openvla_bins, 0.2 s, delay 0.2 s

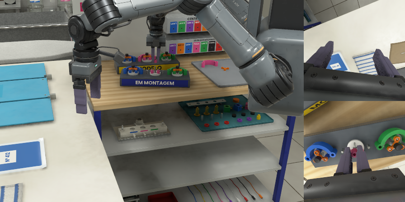R 19 -213 2002, -2 91 42, 100 2 -1, 15. L -175 1 1097, -2 91 42, -23 40 -89, 94. Base. Camera 770, 2 -91 -42

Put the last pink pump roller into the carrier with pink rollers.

128 138 132 128 128 128 31 128 128 128 128 128 128 255 128 128 128
